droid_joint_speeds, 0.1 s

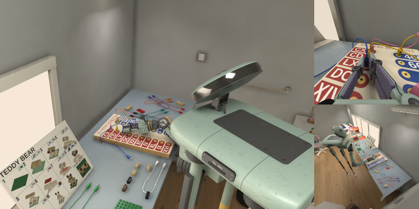R joints 75 49 -72 104 -83 52 -43, 818 -27 840, 62 74 -27, 77 -64 0, 11. Torso joints 594. Base. Camera -331 706 1749, 67 -57 -47, -62 -79 7

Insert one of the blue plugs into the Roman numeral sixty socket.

[0.00, 0.00, 0.00, 0.00, 0.00, 0.00, 0.00, 0.78, 0.000, 0.000, 0.000, 0.00]
